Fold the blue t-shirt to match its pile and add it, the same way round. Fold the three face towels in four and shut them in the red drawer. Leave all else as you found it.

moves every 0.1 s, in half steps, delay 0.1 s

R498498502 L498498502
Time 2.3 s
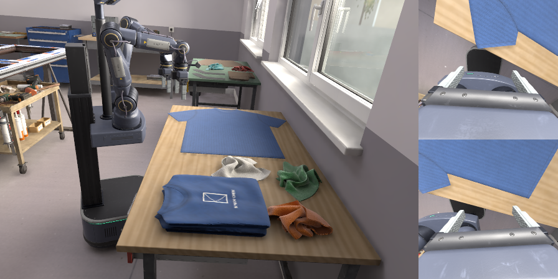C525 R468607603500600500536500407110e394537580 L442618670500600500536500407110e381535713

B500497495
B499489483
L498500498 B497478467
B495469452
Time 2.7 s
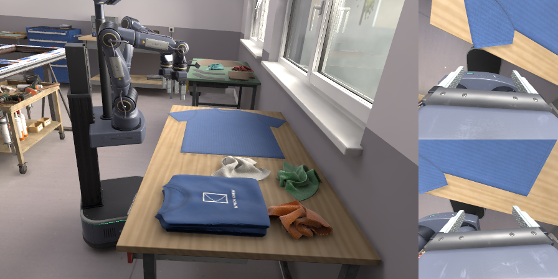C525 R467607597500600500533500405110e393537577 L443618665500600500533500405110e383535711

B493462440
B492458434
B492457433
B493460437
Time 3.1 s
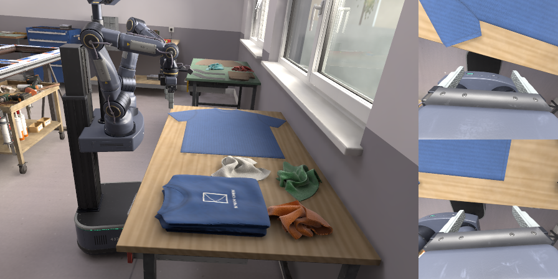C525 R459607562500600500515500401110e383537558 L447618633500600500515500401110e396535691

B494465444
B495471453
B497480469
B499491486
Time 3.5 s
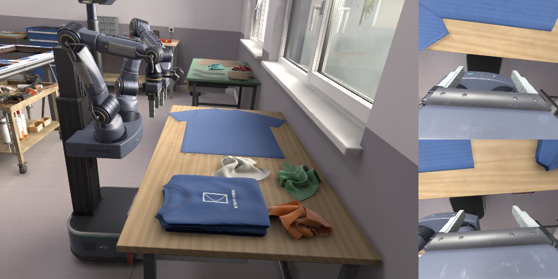C525 R446607534500600500499500400110e370537541 L446618606500600500499500400110e405535671

R499498504
hold
hold
hold
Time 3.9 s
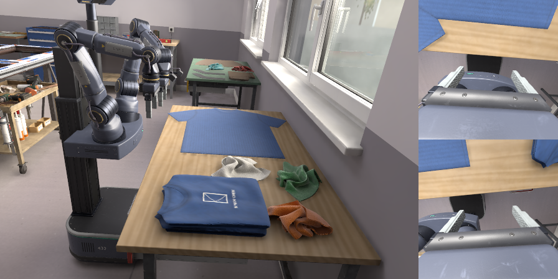C525 R445607533500600500498500400110e368537539 L446618605500600500498500400110e406535668

R506490501498500498500 L505488515501500496500
R514480502497500493500 L515476531499500494500
R522470502496500491500 L522462547500500490500
R529462499496500489500 L529452556500498488500
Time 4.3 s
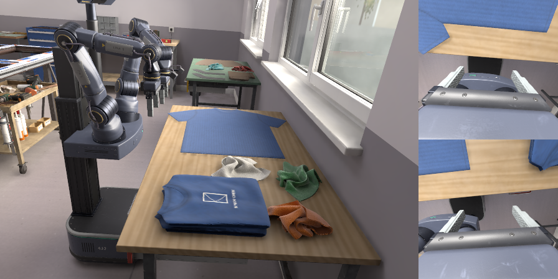C525 R447604533503600499498499400110e368537539 L448614609503600500498500400110e404535670

R533458500496500487500 L532448561500498488500
R533458500494498487500 L533448563500500486500
R533458500494498487500 L531448563500500486500
R533458498495500485500 L533446563500500486500
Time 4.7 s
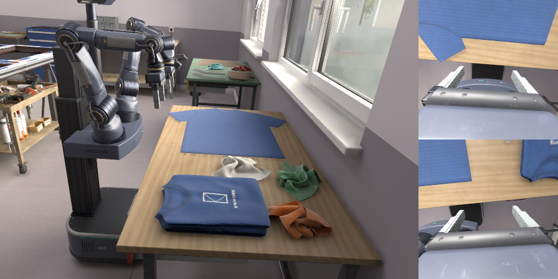C525 R456595532513599495498495400110e370537538 L457602623514599500498500400110e397535682

R533458498495500485500 L534448561500500486500
R533458498494500487500 L532448561500500486500
R533458500494500487500 L531448563500498486500
R533458500494500487500 L531448563500498486500
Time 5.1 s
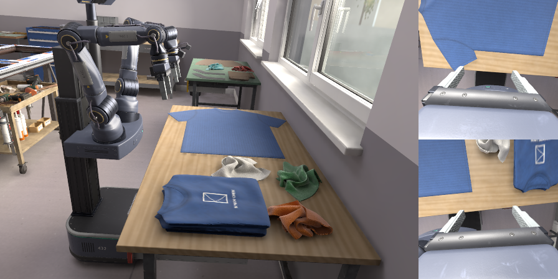C525 R462587531522597491498491400110e371537537 L463592635523597499498500400110e392536687

R533458498494500487500 L532448561500500486500
R533460498494500487500 L532448559500500486500
R533458500494498487500 L534446561501498484500
R533456498494498487500 L531446563501498484500
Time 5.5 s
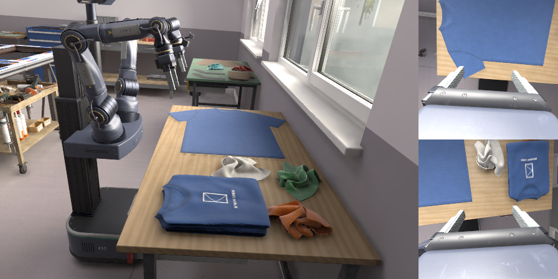C525 R470578531531594487497487401110e374537536 L471581648533594500499500400110e388537692

R533456498496500487500 L531446563500500486500
R531460497496500487500 L530448560500500486500
R525468498496500489500 L524458547502500488500
R516476499496500491500 L516470533501500492500
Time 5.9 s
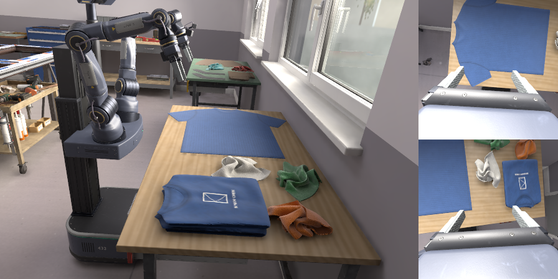C525 R477569530539591484496484401110e378537535 L478569661543590500499500400110e385538694

R508486499 L509484518
hold
hold
hold
hold
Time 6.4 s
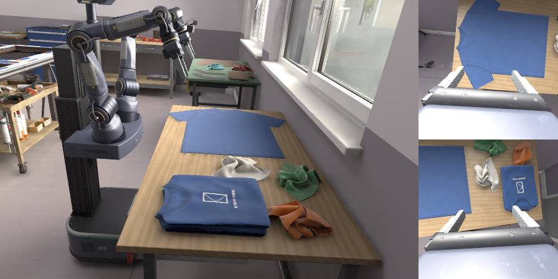C525 R479567530542589483496483402110e380537535 L480567664545589500499500400110e385538694

hold
R496498501 L496498499
R494498501
L496498499
R498498500
hold
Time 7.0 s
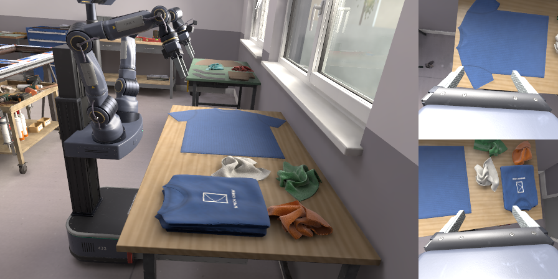C525 R479567530542589483496483402110e379537535 L480567664545589500499500400110e385538694

B501500500
B510500500
B524500500
B535500500
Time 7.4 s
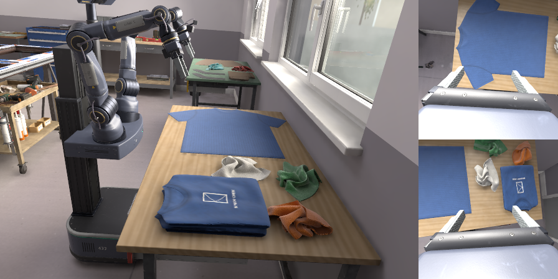C525 R479566530542589483496483402110e381537535 L480566664545589500499500400110e387538694

B537500500
B529500500
hold
hold
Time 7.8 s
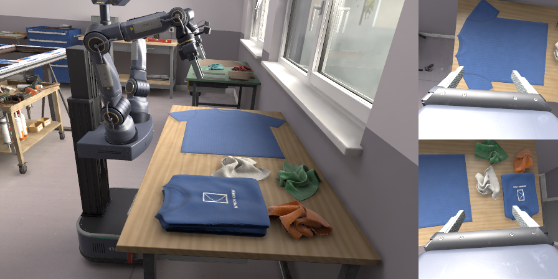C525 R496567530541589483496483402110e395537535 L497567663545589500499500400110e401538694

hold
hold
hold
hold
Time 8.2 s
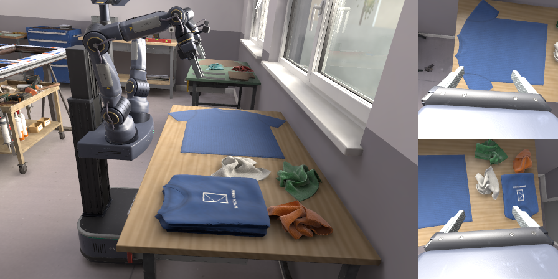C525 R494566530542589483496483402110e395537535 L495566663545589500499500400110e401538694

hold
R496500501500500500497 L494500501500500500497
R492512509502500502500 L483512505500500502500
R485528518503500507500 L465528512499500506491
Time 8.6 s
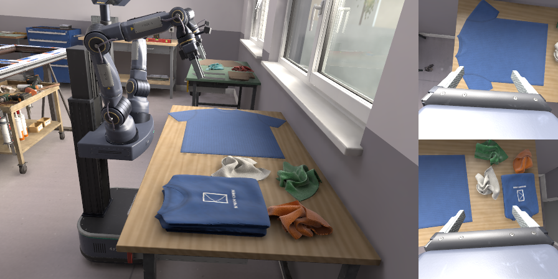C525 R495567530542589483496483402110e396537535 L496567663545589500499500400110e401538694

R477544528504500509493 L448544519500500510500
R471560536506500511488 L435560523500500514493
R469566537508500514500 L433566525500500514500
R471568536508500514493 L433570523499500516494
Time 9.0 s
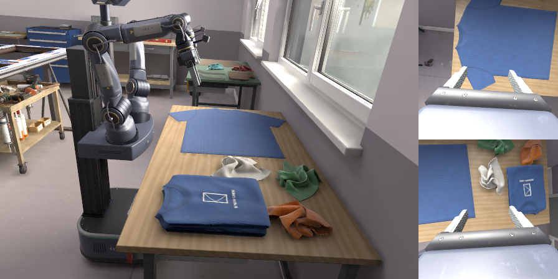C525 R490578536535593486497487401095e393537535 L484578668537593500499500400094e391541700

R474570534508500514500 L438570519499500516500
R474572532508500514494 L440572520501500516494
R476572530508500514500 L446572519501500514500
R478574531508500514494 L446574517499500516494
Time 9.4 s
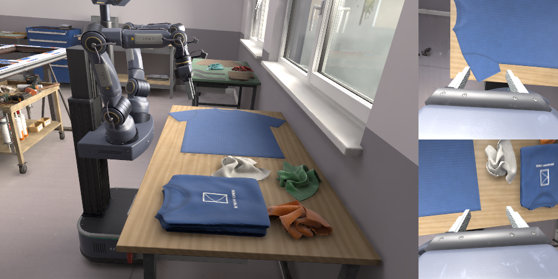C525 R485592543526596491498491400082e393537535 L473592672528596500499500400082e385544703

R481574529508500514500 L450574516499502516500
R481576527508500514494 L455576514500502514494
R482576523508500514500 L459576511500500514500
R484578523506500513491 L464578510500500514491e502500500
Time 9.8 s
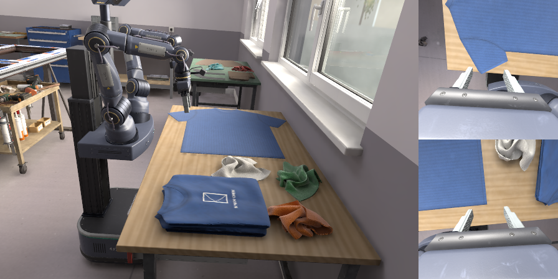C525 R481609549516599497498497400070e396537535 L462609676517598500498500400070e379546705

R486580522504500511500 L468580509500500512500e506498499
R488582522503500509492 L470582509500500510492
R489582518501500506500 L472580507501500508500
R491584517501500506491 L475584506501500508491
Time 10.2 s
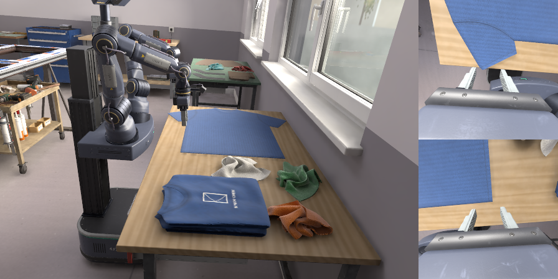C525 R478626554508600500498500400053e405538534 L455627678508600500498500400053e380546704

R491586517501500508500 L477588506501500508500
R491586515499500508496 L479584504501500506496
R494570511499500506500 L485568503501500504500
R495550507 L489550502499500504500
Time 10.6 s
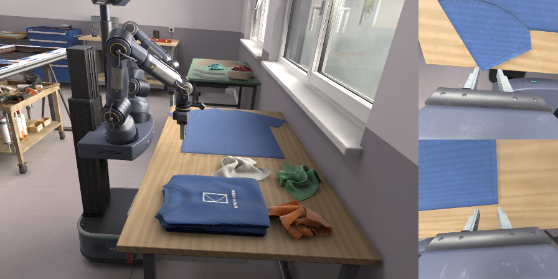C525 R477645558502600500498500400040e418540532 L450646679502600500498500400040e389541699

R497524504 L494524501
hold
L498500500
hold
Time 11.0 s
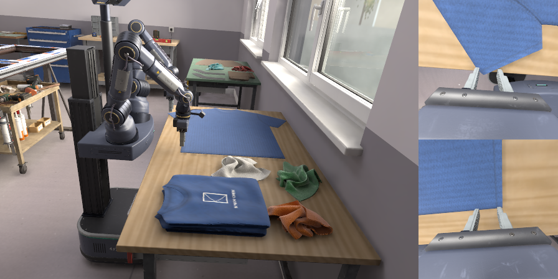C525 R476653559500600500498500400040e424542532 L449653680500600500498500400040e396539696

hold
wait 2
L500498500
R500498500
hold
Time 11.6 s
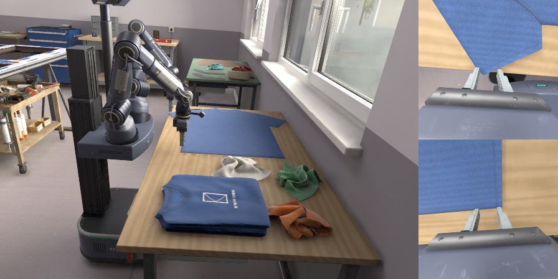C525 R476653559500600500498500400040e424542532 L449653679500600500498500400040e396539696

R500500500
hold
hold
R498502498 L498502500
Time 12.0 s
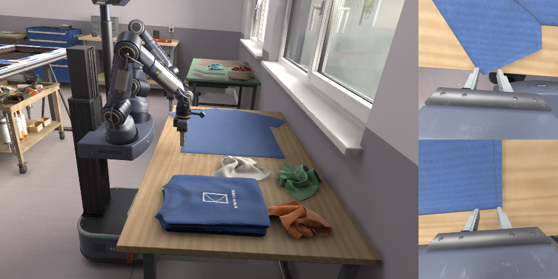C525 R477653559500600500498500400040e424542532 L449653679500600500498500400040e396539696

R498506498 L500508500
R498512498 L500512502
R498516498 L500516502
R498518498 L500518500
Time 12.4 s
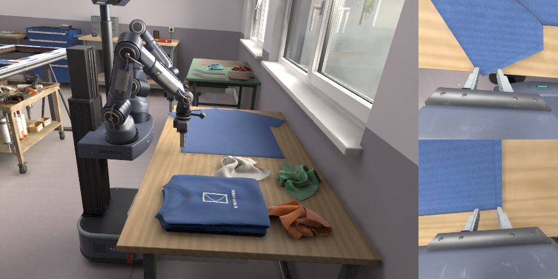C525 R477654559500600500498500400040e425543532 L449654680500600500498500400040e398538695

R498516498 L500516500
R498512498 L502512500
R498508500 L502508500
hold
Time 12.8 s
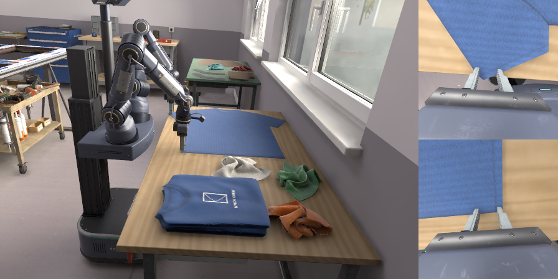C525 R477658558500600500498500400040e428544532 L450658680500600500498500400040e404537692

L498500500
R498500500
R498500500
hold
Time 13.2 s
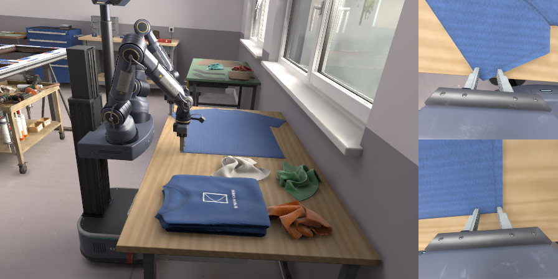C525 R476659558500600500498500400040e428544532 L450659680500600500498500400040e405537692

hold
R498502500 L498502502
R498504500 L498504502
L498504500
hold
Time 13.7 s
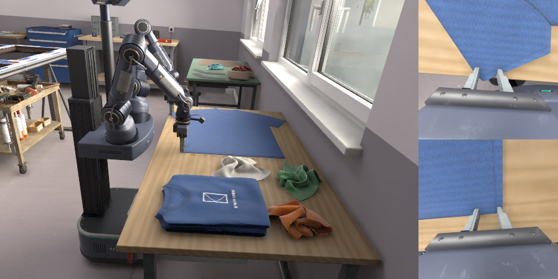C525 R477659558500600500498500400040e429544532 L450659680500600500498500400040e405537692

hold
R498502500 L498502500
R498504500 L498506500
R498504500
hold
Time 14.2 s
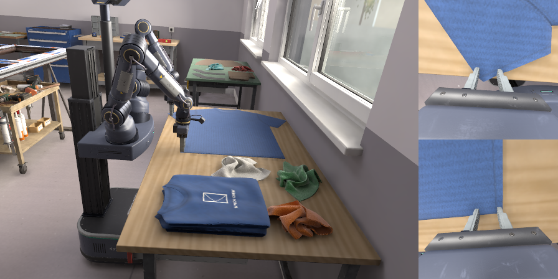C525 R477659558501600500498500400040e429544532 L450659680500600500498500400040e406537691

hold
R498504502502500502494 L498504500500500500494
R497502504502500502490 L498504500500500500490
R497502506
R499502508500500500490 L498504500502500500490
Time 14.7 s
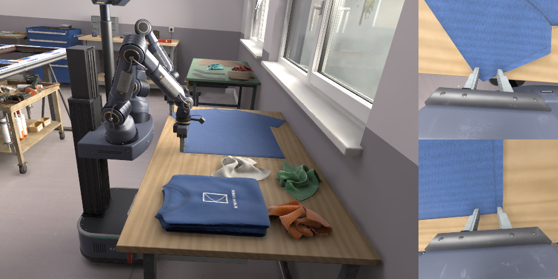C525 R476659558500600500498500400037e429544532 L450659680500600499498499400034e406537691

R499502508500498500493 L498504500502500500493
R499502506500500500490 L498504500500500500490
R499502506 L498504502
R499502508502500500490 L498504502500500500493
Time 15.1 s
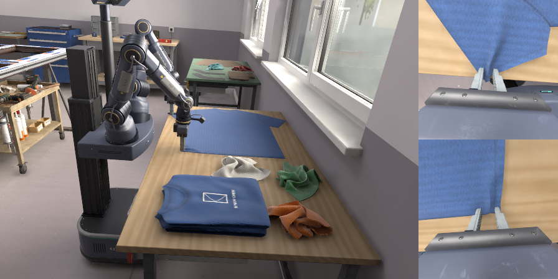C525 R477659560500600499498499400025e430544532 L450659679500600500498500400021e406537691

R497502506502500500493
R497502506500500500490 L498504502502500500495
R497502508
R499502508500500500490 L498504502500500500497
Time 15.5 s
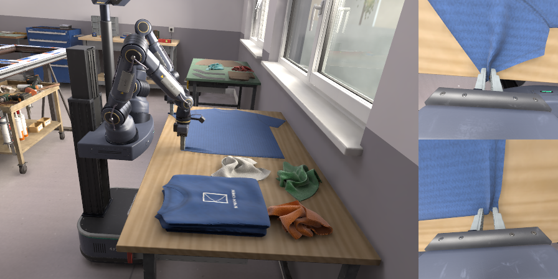C525 R477659561500600500498500400020e430544533 L450659680500600500498500400010e406537691

R499502506502500500493
R499502506502500500495
R499502506
R497504508
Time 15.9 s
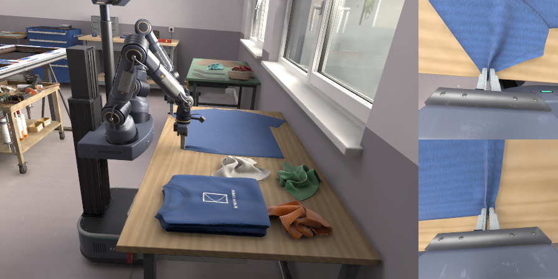C525 R477659562500600500498500400005e430544533 L450659680500600500498500400006e406537691

hold
R497502504500500500490
hold
hold
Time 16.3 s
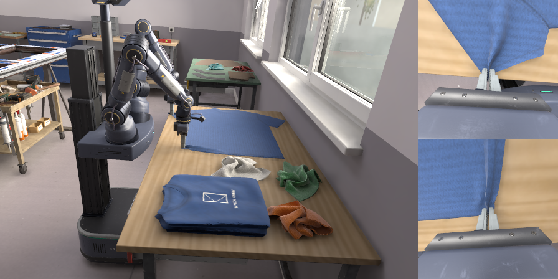C525 R477659563501600500498500400004e430544533 L450659680500600500498500400006e406537691

hold
R498496500500498502500 L498490502
R498488500499498504500 L500474500
R500480500501500506500 L504456501500500500495
R504472501501500506500 L508442499
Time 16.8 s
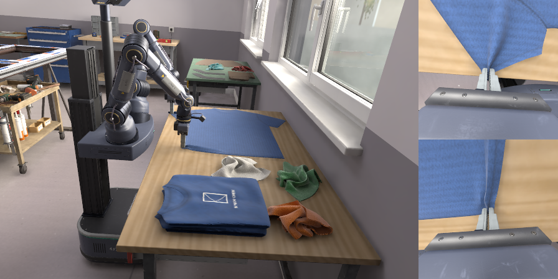C525 R476658563499600500499500400003e430544533 L450657680500600500498500400005e402537693

R504470501501500508500 L512438500
R506470501499500508500 L514442500
R510472500499500506500 L518444499500500502500
R510472500501500506500 L523444498
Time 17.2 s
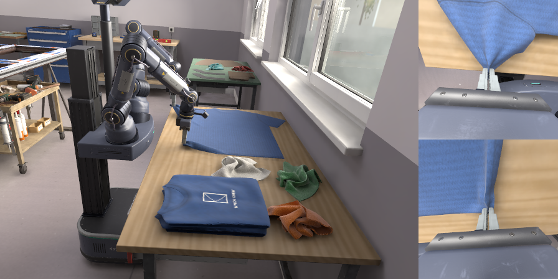C525 R478652563493600500499500400003e429544533 L453644680500600500498500400004e392540698

R513474498501500508500 L531444499
R514476499501500508500 L535448500
R516478499499500506500 L539452499
R518478501499500506500 L541454499502500502500
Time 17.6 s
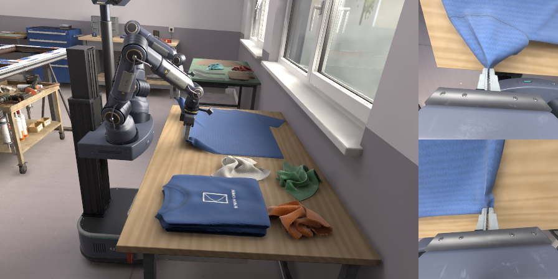C525 R481646563488599500499500400003e430544533 L460632680499600499498499400004e392540698

R520478502501500506500 L543456500
R520480500501500506500 L545460500
R521482498499500508500 L549464501
R522484500499500508500 L551468501
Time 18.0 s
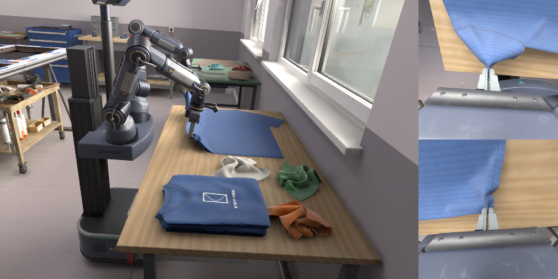C525 R486641563482598500499500400003e435546534 L471621679498600500499500400004e400538694

R524486500501500506500 L553472501
R522486500501500506500e527516497 L555474500
R522488500499500506500 L555478500
R525490498499500506500 L555480500500500500500
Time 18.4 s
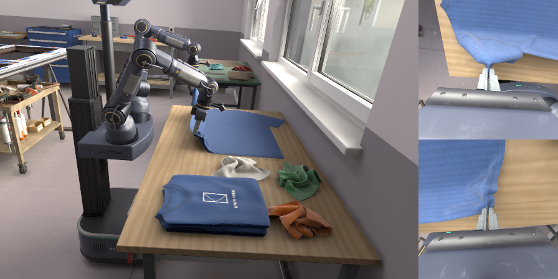C525 R491639563477597500499500400003e439548534 L482616679498600500499500400004e408537690

R520494500501500504500 L547486500
R514496500501500504500 L532492502e532500477
R506496501500500502500 L516494501
hold
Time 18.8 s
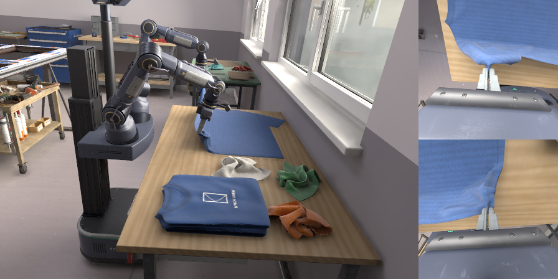C525 R496637562473596501499500400003e444551535 L492613679497600500499500400004e417536685

R498498500
hold
hold
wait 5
R505498497500500502500 L510498500
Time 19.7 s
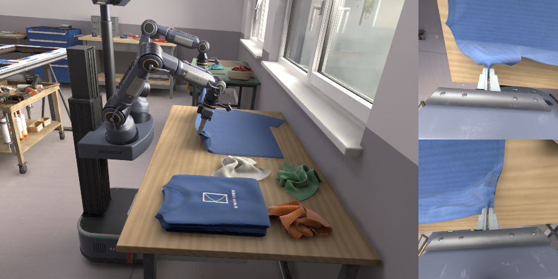C525 R496637562473596500499500400003e444551535 L493613679498600500499500400004e418536684

R511498494 L526498501
R518498491499500504500 L543500500
R522498490501500506500 L553498499
R526498492501500506500 L557498500500500500500
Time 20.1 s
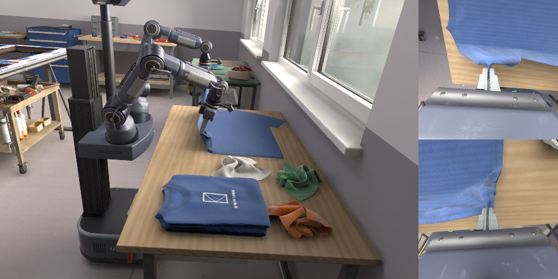C525 R498637561471596500498500400003e447553535 L498613679498600500499500400004e423537682

R526498492499500506500 L557498500
R523498494499500506500 L555500500500500500500
R523500498499500506500 L555504500
R524504500501500506500 L557512500
